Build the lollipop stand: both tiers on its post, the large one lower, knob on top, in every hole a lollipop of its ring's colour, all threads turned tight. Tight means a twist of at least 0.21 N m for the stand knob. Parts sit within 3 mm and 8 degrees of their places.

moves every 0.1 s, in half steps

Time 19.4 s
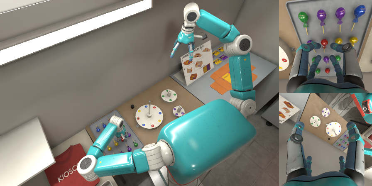C552 R558636428500600499411500454126t500427623i572500623m500572623r428500623e619618413 L460768359501600498476499403038t500526623i525500623m500474623r474500623e435702292

L508522506501506503500
L502512501
L501506498
hold
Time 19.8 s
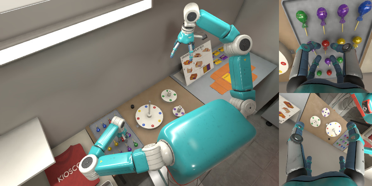C552 R558636428500600499411500454126t500427623i572500623m500572623r428500623e619618413 L460771359500600498474498403038t500526623i525500623m500474623r474500623e435705294

hold
hold
L500514500502500501500
L499534502
L499548502503502499500
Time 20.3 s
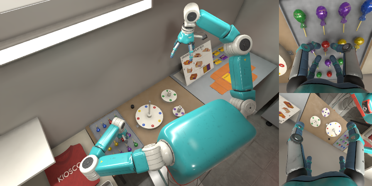C552 R558636428500600499411500454126t500427623i572500623m500572623r428500623e619618413 L460774360500600499474499403038t500526623i525500623m500474623r474500623e436707294

L498554503
L499544502502500501500
L502530501
L501516498
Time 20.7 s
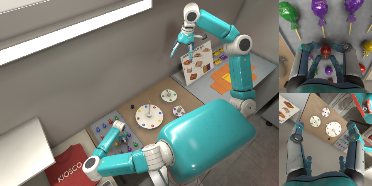C552 R558636428500600499411500454126t500427623i572500623m500572623r428500623e619618413 L460784360499600500474500403038t500526623i525500623m500474623r474500623e438712294

L501506498
L500500500
hold
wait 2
Lt500494500i495500500m500504500r504500500
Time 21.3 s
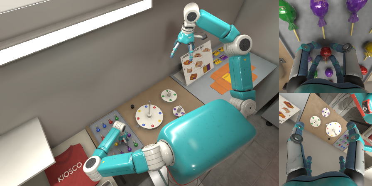C552 R558636428500600499411500454126t500427623i572500623m500572623r428500623e619618413 L460786360499600500474500403038t500526623i525500623m500474623r474500623e438713294

hold
Lt500494500m500504500r504500500
Lt500494500i495500500m500504500r504500500
Lt500494500i495500500m500504500r504500500
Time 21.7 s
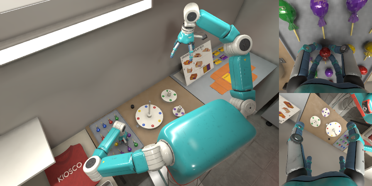C552 R558636428500600499411500454126t500427623i572500623m500572623r428500623e619618413 L460786360499600500474500403028t500520624i521500623m500478623r478500623e438713294

Lt500499500i495500500m500505500r504500500
Li500500499m500499500r505500500
Lt500493497i492500496m500508497r507500497
Lt500487494i484500492m500515493r513500493
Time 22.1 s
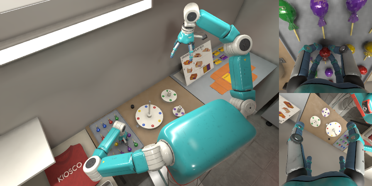C552 R558636428500600499411500454126t500427623i572500623m500572623r428500623e619618413 L460786360499600500474500403026t500518624i520500623m500479623r481500623e438713294

Lt500485493i481500491m500518491r516500491
L501492498t500489495i485500493m500515493r513500494
L503482499499496494500
L504470505496492488500r512500495
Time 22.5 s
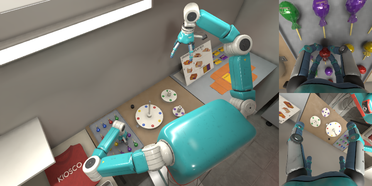C552 R558636428500600499411500454126t500427623i572500623m500572623r428500623e619618413 L460783361502600499476500403024t500517623i519500623m500479623r481500623e438712294

L507456514491488482500
L516444533486482474500
L532438560482476466500
L543440580479474464500
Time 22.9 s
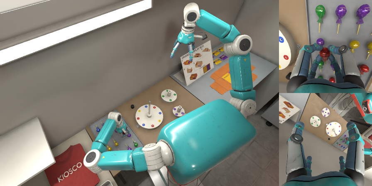C552 R558636428500600499411500454126t500427623i572500623m500572623r428500623e619618413 L466772370524596490490493401024t500517623i519500623m500479623r481500623e437711303

L549450591479474464500
L553462596480476465500
L555470597484476467500t500488495i485500493m500515493r513500494
L556478596484474470500t500487494i483500492m500517492r515500493
